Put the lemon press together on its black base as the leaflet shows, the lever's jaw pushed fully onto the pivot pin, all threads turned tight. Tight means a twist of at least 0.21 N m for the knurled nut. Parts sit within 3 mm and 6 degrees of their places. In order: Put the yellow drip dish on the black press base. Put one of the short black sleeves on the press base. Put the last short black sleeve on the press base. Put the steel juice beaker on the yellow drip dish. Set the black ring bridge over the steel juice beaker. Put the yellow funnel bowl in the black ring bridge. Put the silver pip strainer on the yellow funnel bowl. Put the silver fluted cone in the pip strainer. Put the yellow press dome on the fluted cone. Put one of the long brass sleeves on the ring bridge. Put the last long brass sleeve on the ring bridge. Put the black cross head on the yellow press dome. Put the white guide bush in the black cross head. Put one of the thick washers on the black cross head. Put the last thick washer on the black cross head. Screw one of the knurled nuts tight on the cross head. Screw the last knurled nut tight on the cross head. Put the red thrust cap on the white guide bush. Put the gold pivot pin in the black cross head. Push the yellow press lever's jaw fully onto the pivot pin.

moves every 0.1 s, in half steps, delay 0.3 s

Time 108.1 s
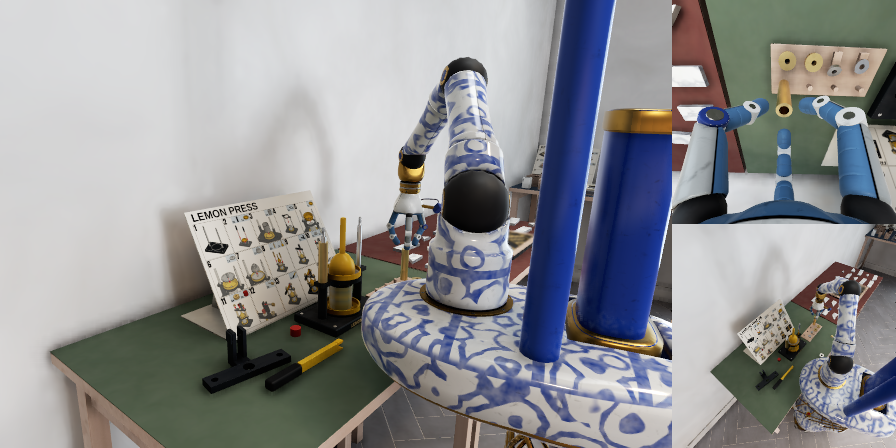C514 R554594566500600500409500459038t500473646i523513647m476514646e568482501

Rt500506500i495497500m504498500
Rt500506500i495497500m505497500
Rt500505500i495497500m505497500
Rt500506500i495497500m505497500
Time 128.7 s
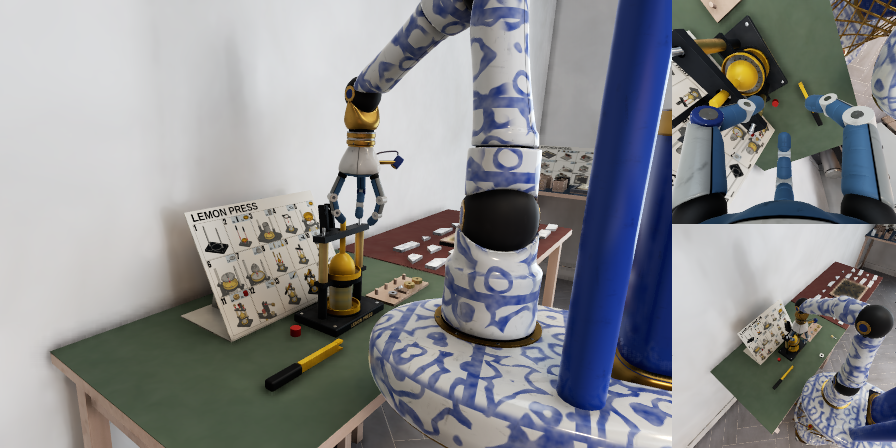C514 R516556486499600499483498401052t500467646i530518646m471517646e558453429

R582588506502508498500t500497501i503502501m496502501
R582588506500508498500
R580590506500506498500m495503502
R578588506502506498500
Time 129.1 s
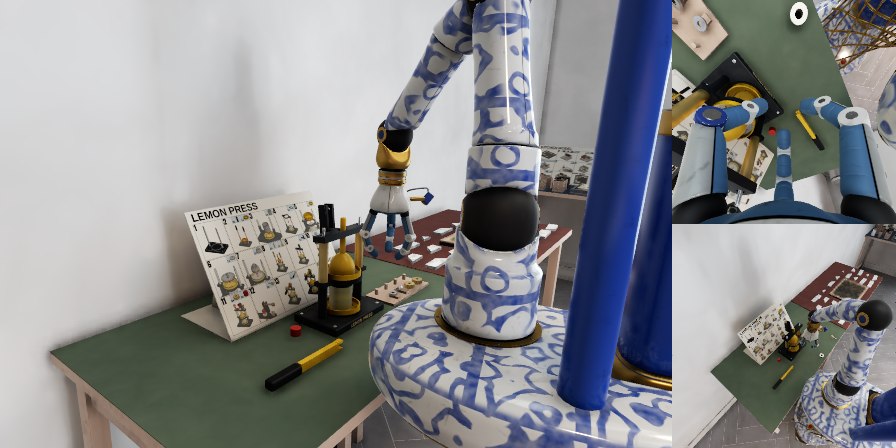C514 R533576487499600499478499402040t500471645i524514645m476514645e562455437

R574582505502506498500i501500501
R564574504502506498500
R542558504
R518542503
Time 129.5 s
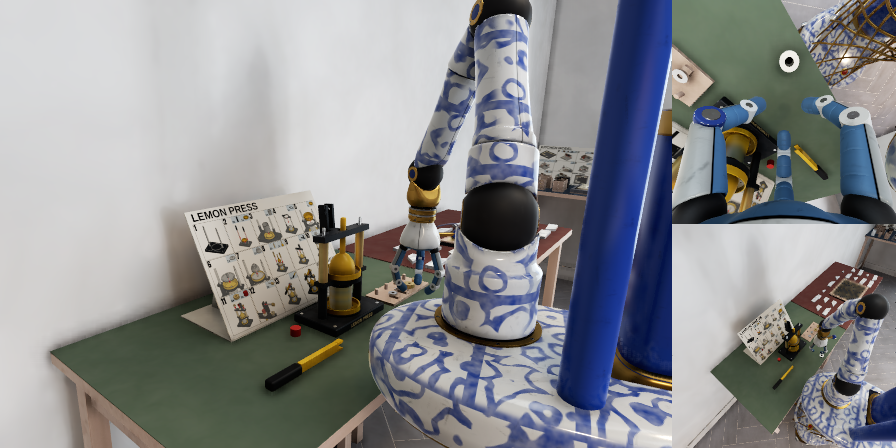C514 R550596488499600499473499404047t500468646i527516646m473516646e568462452

R504522501
hold
hold
hold
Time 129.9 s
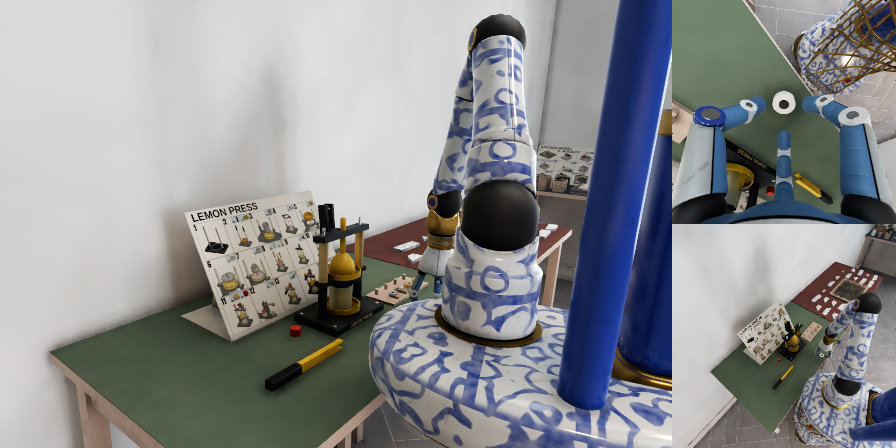C514 R560609489499600500470499405047t500468646i528516647m473516646e571469463

hold
hold
R500512502t500502500i497498500m502499500
R497524504t500504500i495497500m504498500
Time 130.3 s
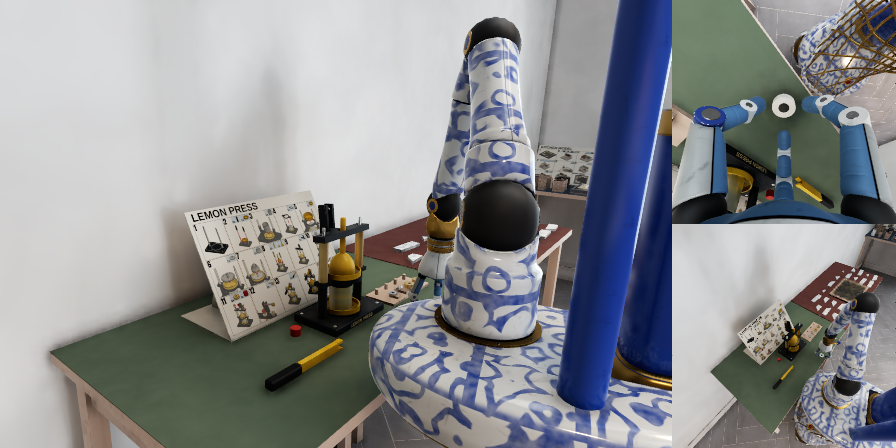C514 R560610489500600500470500405047t500468646i528516647m473516646e570470464

R498526502t500504500i495497500m504498500
R500522500t500504500i495497500m504498500
R502514500t500504500i495497500m504498500
Rt500504500i495497499m504498500
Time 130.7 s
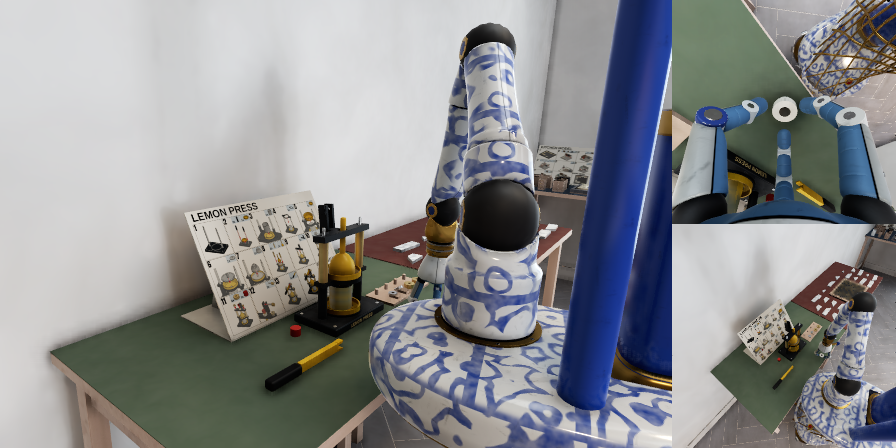C514 R560614489500600500470500405041t500471646i524514647m475515646e568472467

Rt500504500i495497499m504498500
Rt500504500i495497500m504497500
Rt500504500i500501500m500499500
Rt500503499i496498498m505497498
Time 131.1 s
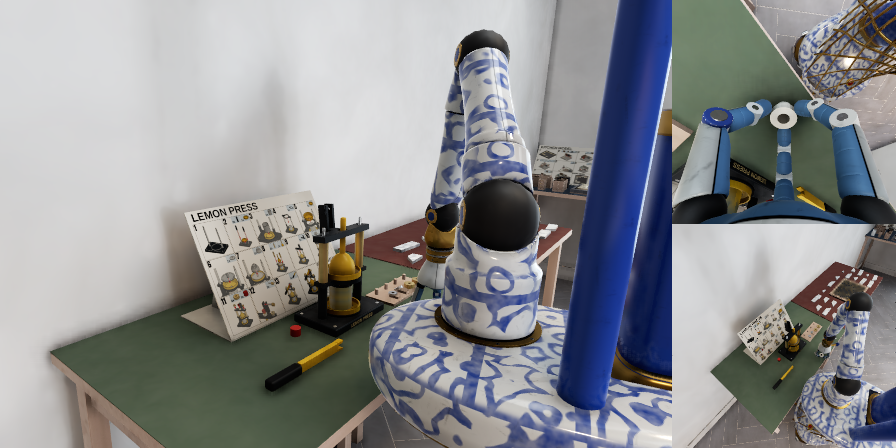C514 R560616489500600500470500404030t500476646i519511647m479512646e567474469

Rt500507497i490494495m510494495
Rt500510495i486491492m515492492
Ri487492493m514492493
Rm513493494
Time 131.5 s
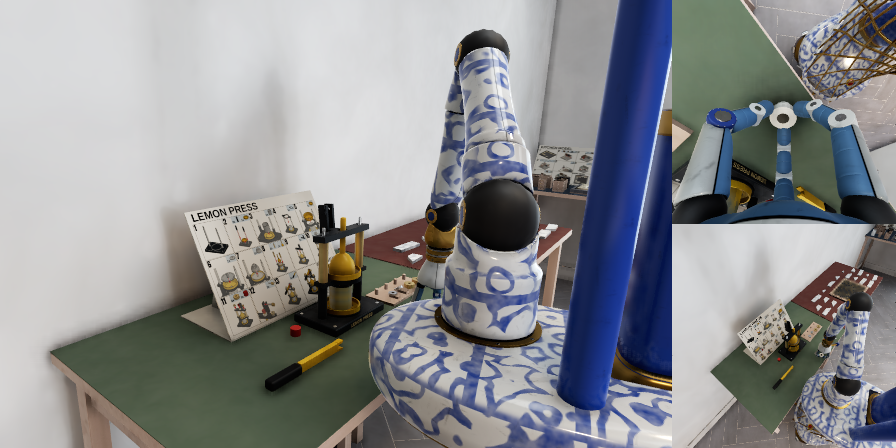C514 R560616489500600500470500405027t500478647i517510646m480512647e567474469

R500496500
R500486500
R500474500
R498470500
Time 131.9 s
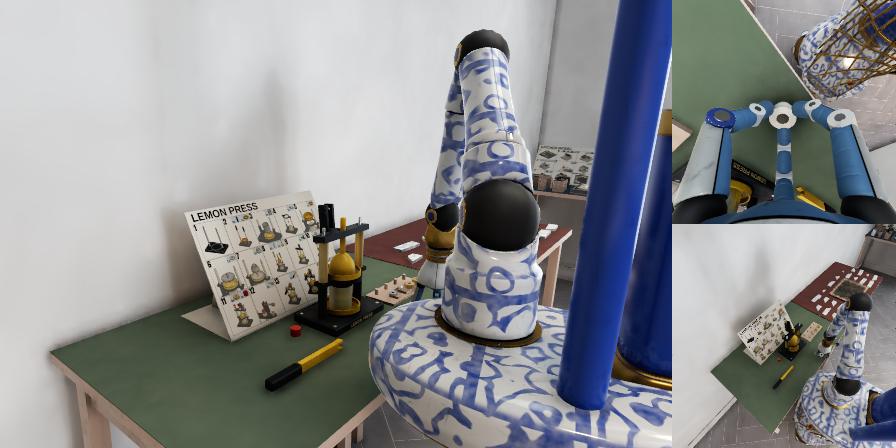C514 R560616489500600500470500405025t500478646i517509646m481511646e567474469

R500476498
R500486500498500500500
hold
hold
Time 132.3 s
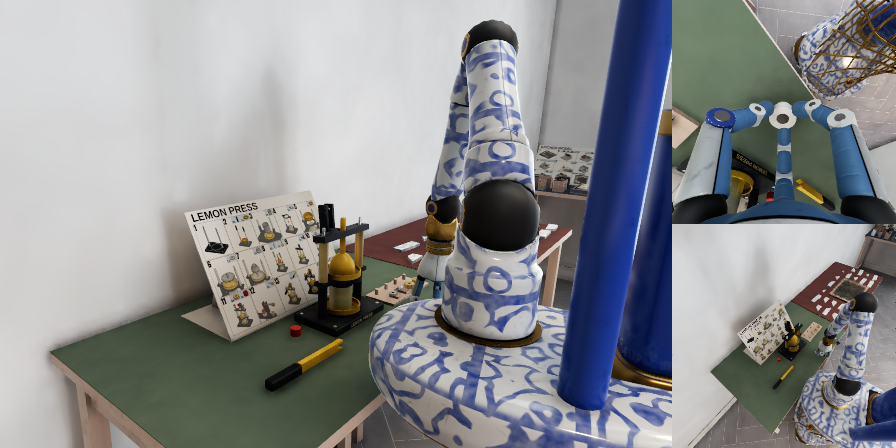C514 R560611489500600500470500405025t500478646i517509646m481511646e569471465

hold
R500480500
R500456500
R500430498
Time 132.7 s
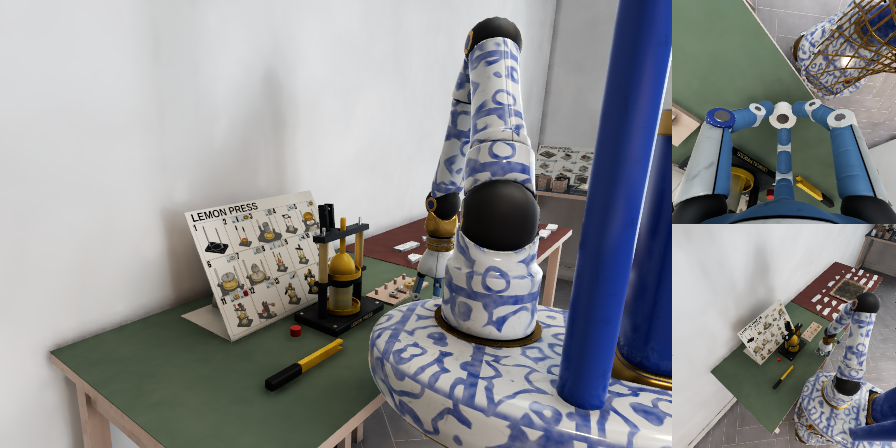C514 R560610489500600499470499405025t500478646i517509646m481511646e570470464

R498410500
R488396502500500500500
R472392508500498500500
R451400515500496500500
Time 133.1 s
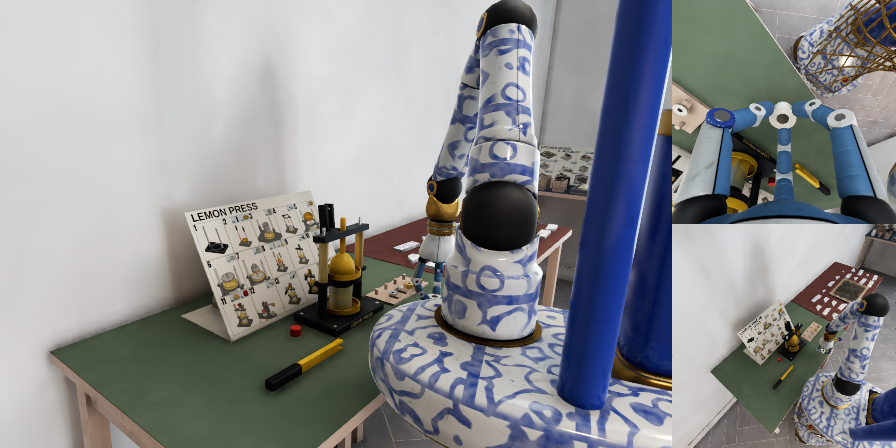C514 R560598489500600500470500405025t500478646i517509646m481511646e572464456

R432410524500494500500
R415426530498494500500
R406438532500492500500
R402444534500492502500
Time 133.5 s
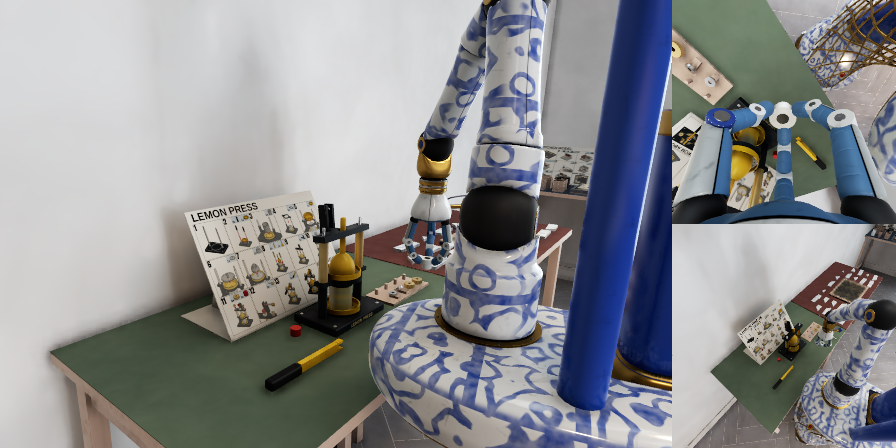C514 R552576491501600501472501404025t500478646i517509646m481511646e568455437

R400444533500492502500
R400444535500492500500
R404446534502492500500
R410452531502492502500
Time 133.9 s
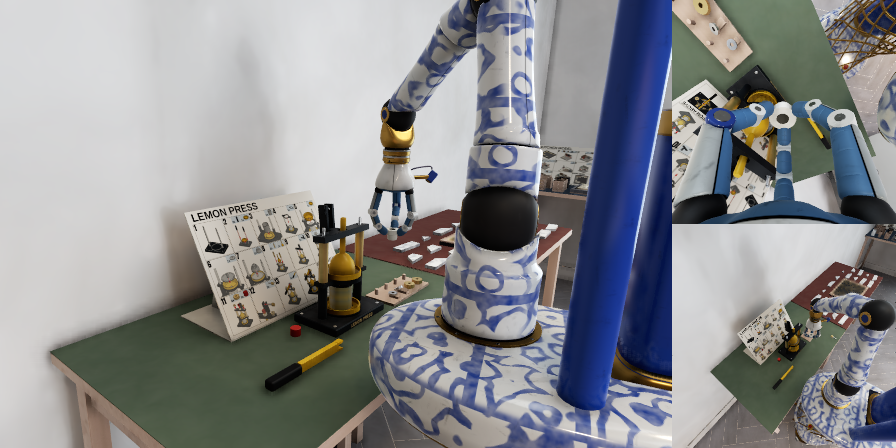C514 R532562498501600501477501403025t500478646i517509646m481511646e563455436

R421460526502494502500
R449486517500496500500
R476510509
R491514503
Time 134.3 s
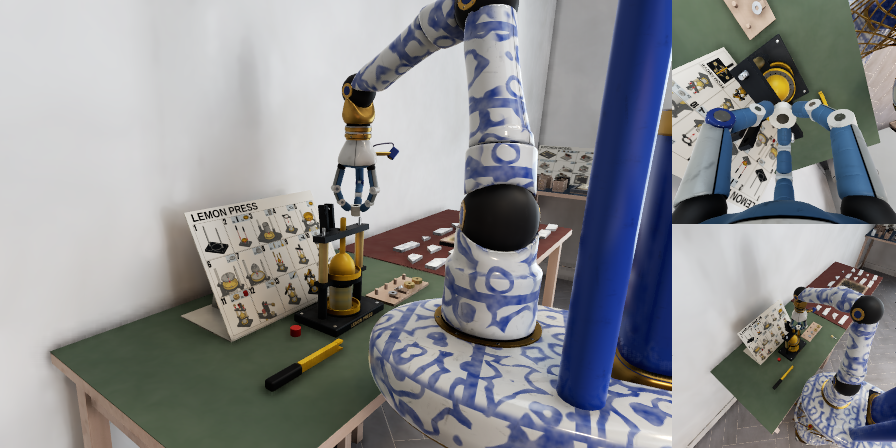C514 R512551506501600501483502401025t500478646i517509646m481511646e559458444

hold
hold
hold
hold
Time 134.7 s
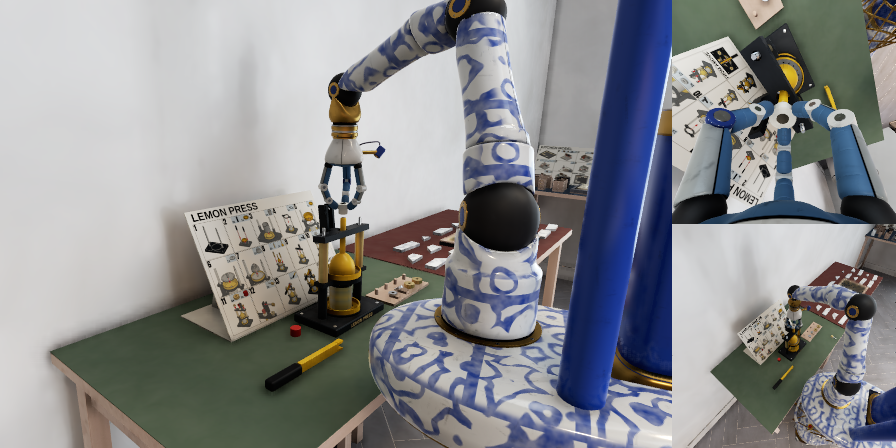C514 R507552507502600501484502401025t500478646i517509646m481511646e557460450

R502508500500500502500
R504518501e509504507
R502522500500500502500
R500522502
R500526500
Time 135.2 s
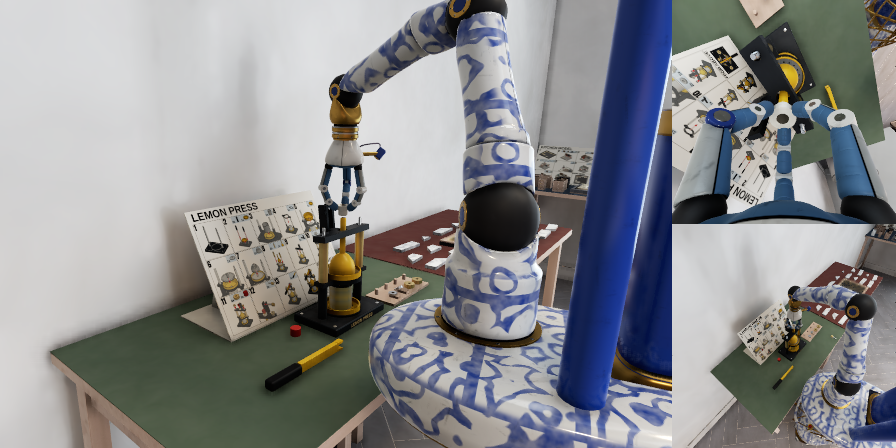C514 R507553507501600501484501401025t500478646i517509646m481511646e557460450

R500532500i487494494m512493495
R498528500
R498522500
R500520498
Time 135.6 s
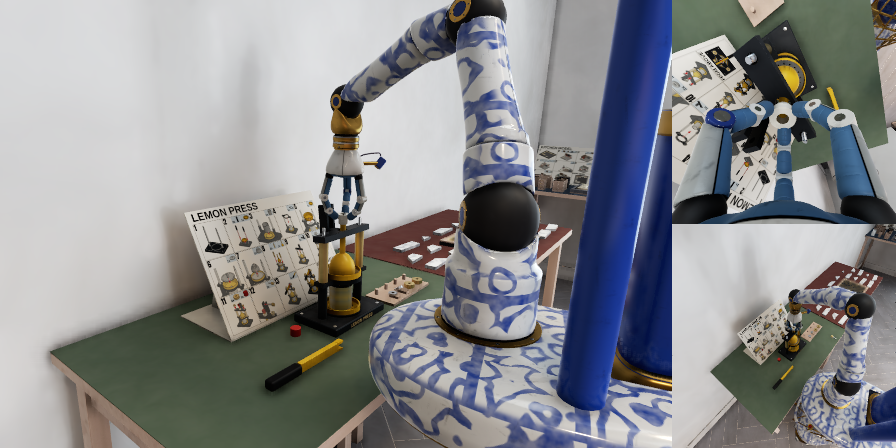C514 R507559507500600501484501401025t500478646i517509646m481511646e558462452

R500518498
R500512500
R500504500
hold
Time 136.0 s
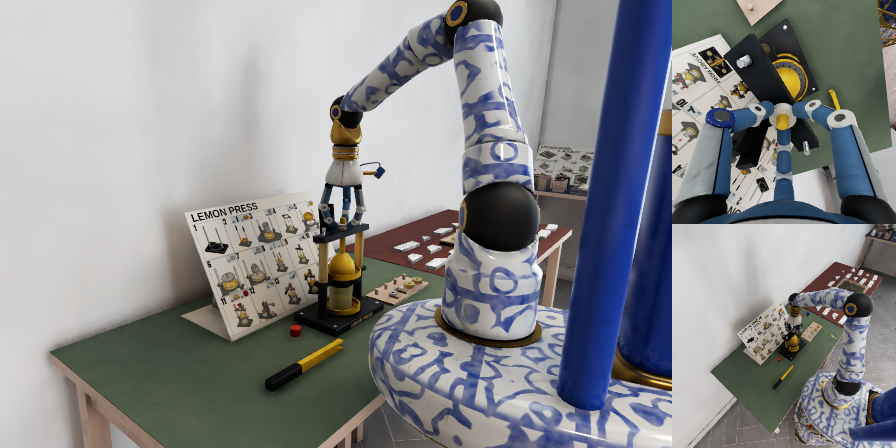C514 R507564507500600501484501401025t500479646i516510646m481511646e557463454

hold
R500500500t500505498i493496497m507497497
R500498500t500501500i499500500m501500500
Rt500499500i501501500m499500500
R500494500t500498500i501501500m499501500
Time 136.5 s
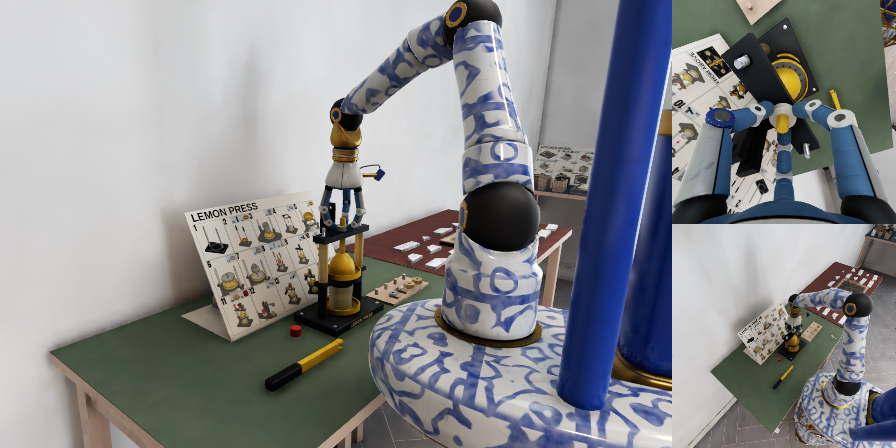C514 R507565507500600501484501401025t500479646i516510646m481511646e557463455

R502478500t500498500i501501500m498501500
R505458505t500498500i502501500m498501500
R523444520496500499500t500497500i503502500m497502500
R545440537492500501500i505503500m498501500
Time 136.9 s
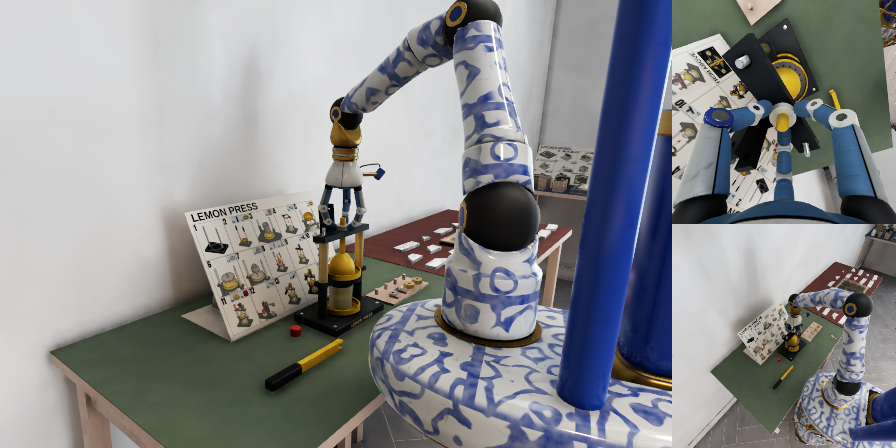C514 R507564507500600501484501401030t500476646i518511647m479512646e557463455

R570460559488500502500i504502500m498501500
R586484572486498502500t500499500
R594498577484498502500
R594504577484500502500
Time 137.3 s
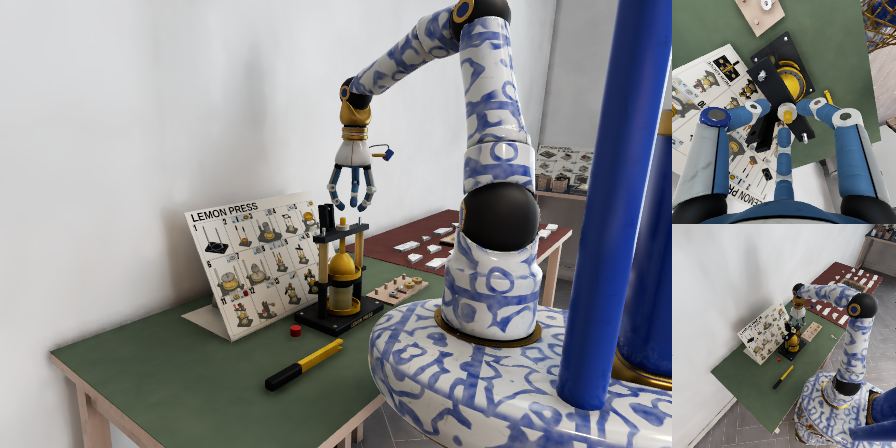C514 R514552513499600498484498401037t500473646i522513647m477514646e560462453

R590520574484500502500
R583540569486500502500
R559572551490500500500
R536598532494500501500e521558548
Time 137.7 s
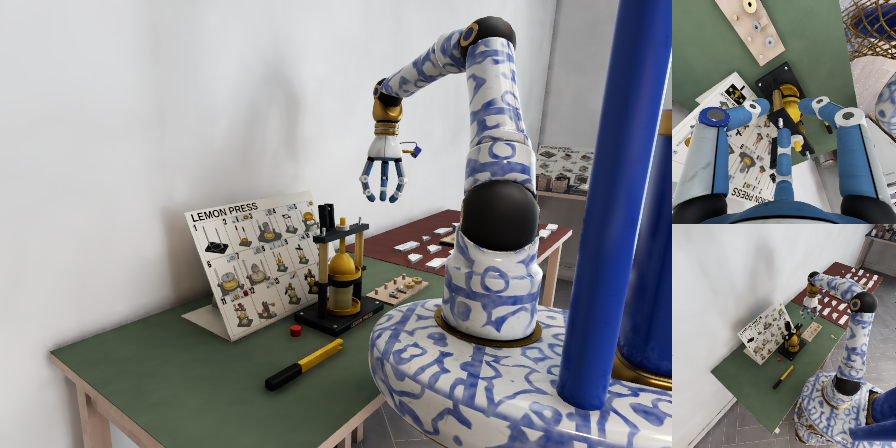C514 R534552529497599485485485402039t500472646i524514647m476514647e567470464

R516614515e519550537
R505618505
R498618500
R498616500
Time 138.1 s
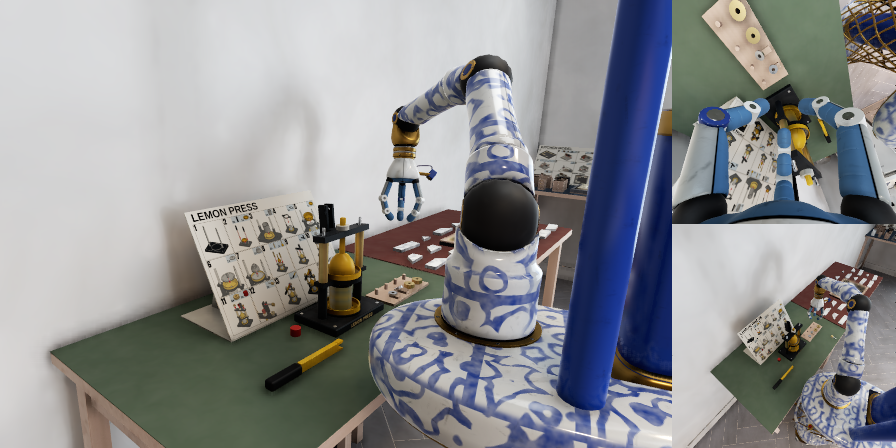C514 R545569539496597477486477404039t500472646i524514647m476514647e573484478

R498608500
R500596500
R498572500
R500546500
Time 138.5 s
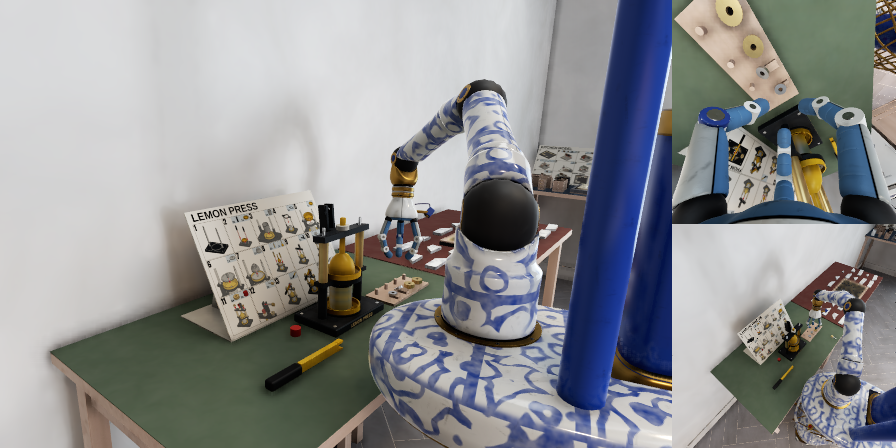C514 R545595539496597477486477404039t500472646i524514647m476514647e574494485

R500522500
hold
hold
hold
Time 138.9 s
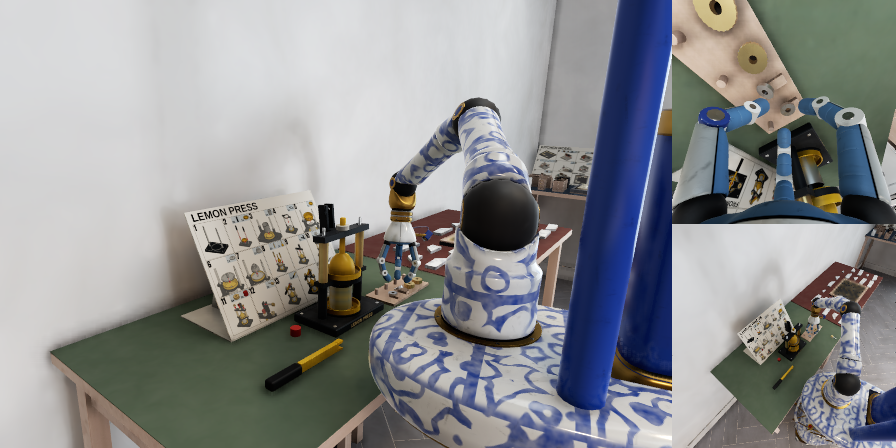C514 R545609539496597477486477404039t500472646i524514647m476514647e573503489

hold
R500510498
R498522498500500498500
R498524498
R498518500
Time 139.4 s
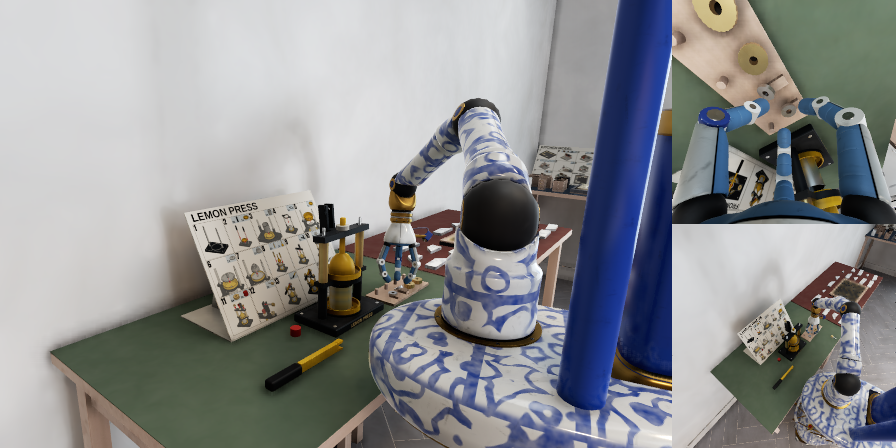C514 R545609539496597478486478404039t500472646i524514647m476514647e573503489

R495514503
R491512507
R490510511t500498501
R492508515
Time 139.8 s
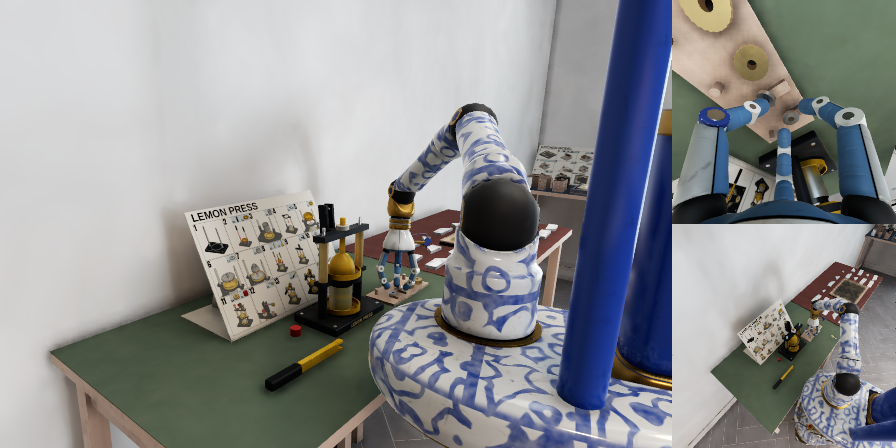C514 R545614538497597478486478404039t500472646i524514647m476514647e573506490

R491506517t500493503
R494506515t500491503
R497504510t500494502
R497496504t500500499
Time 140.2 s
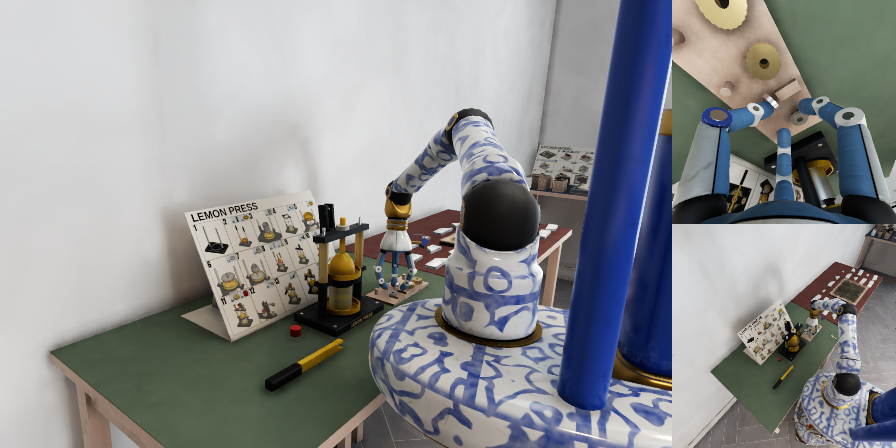C514 R543615541497598478485478404035t500478644i524514647m476514647e571508491

R498484500t500502500
R500474500
R500472500t500501500
R500474498
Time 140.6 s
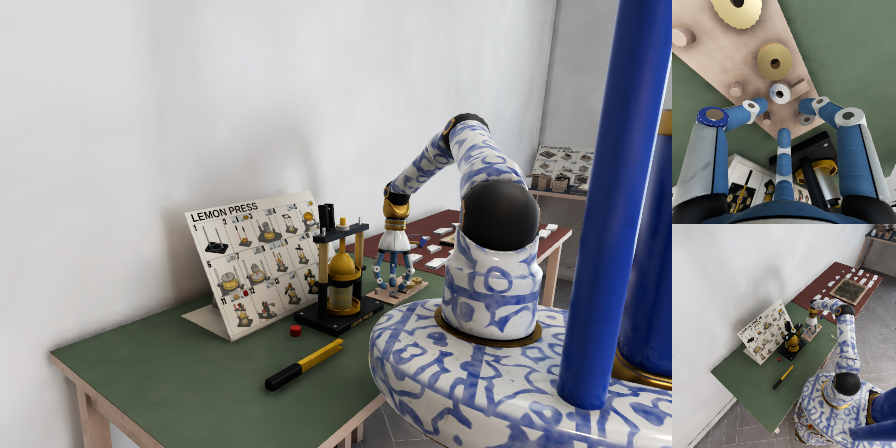C514 R543615543497597478486478404040t500471647i524514647m476514647e570511492

R500484498
hold
hold
hold
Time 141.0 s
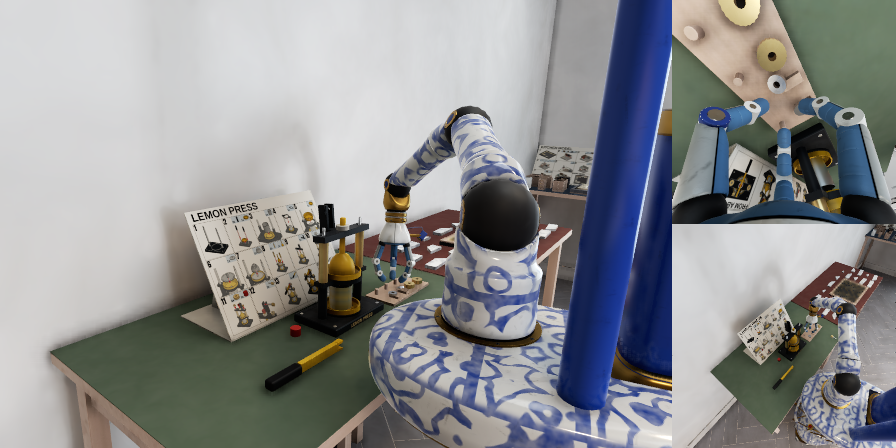C514 R542609543497598478486478404039t500472647i524514647m476514647e570507491

R500490500
R500482500
R500486500
hold
hold
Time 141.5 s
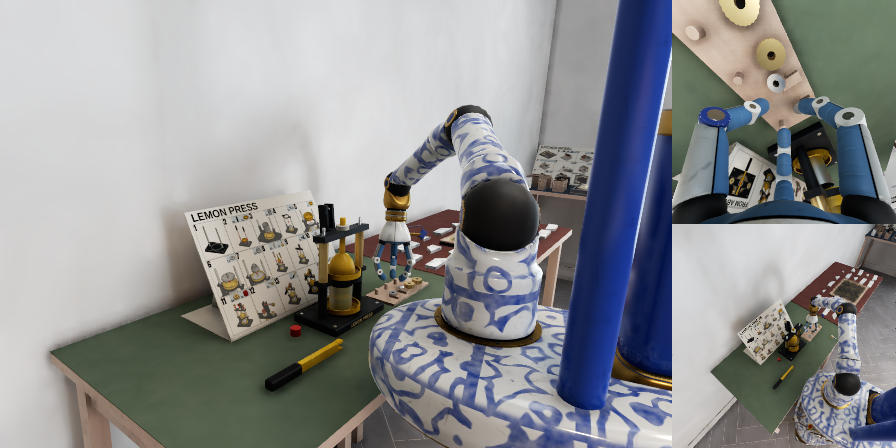C514 R543609543497597478486478404039t500472647i524514647m476514647e570506491

hold
Rt500497501i503502501m497501501
Rt500484504i514508504m486508504
Rt500467504i530517504m470517504
Rt500459501i539522500m462522500
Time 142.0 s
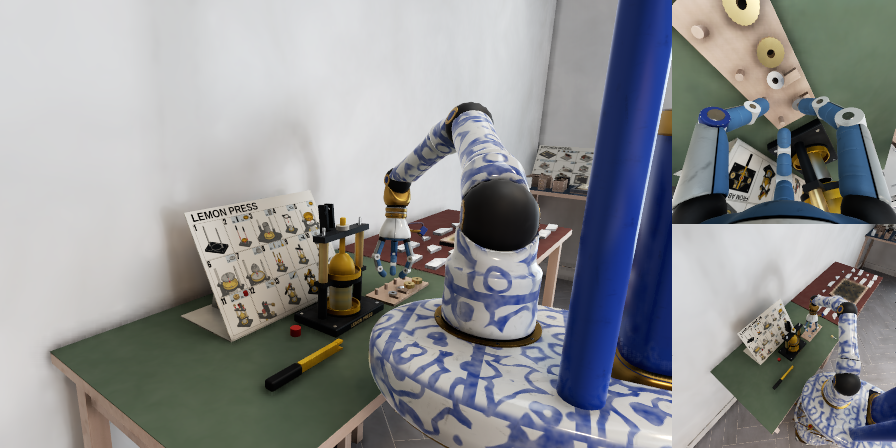C514 R542607543497597478486478404039t500472647i524514647m476514647e570505490

Rt500466497i533519496m467519496
Rt500479496
Rt500488496
Rt500494498
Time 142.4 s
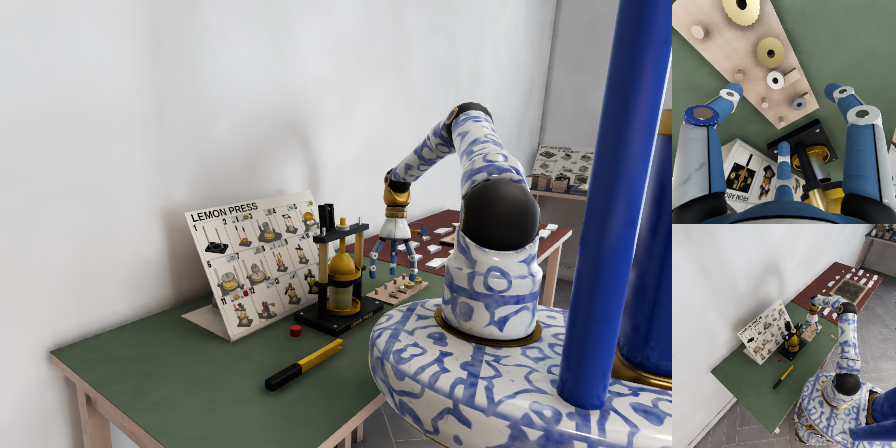C514 R543607543497597478486478404117t500433651i558533651m442533651e570505490

hold
Rt500501500
R499500494504504499500t500510500i496498499m505497499
R499500480513510496500t500513500i491495500m510495500
